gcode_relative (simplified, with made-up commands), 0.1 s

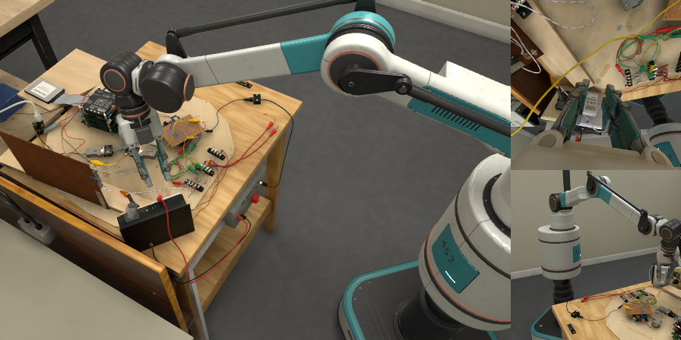R 747 -366 103, -6 34 -94, -99 -16 0, 32. Camera 696 293 947, -17 -57 -80, -96 27 2

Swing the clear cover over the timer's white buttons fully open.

G91 G1 X-0.4 Y1.9 Z5.8 A0.0 B0.0 C0.0 S29.3
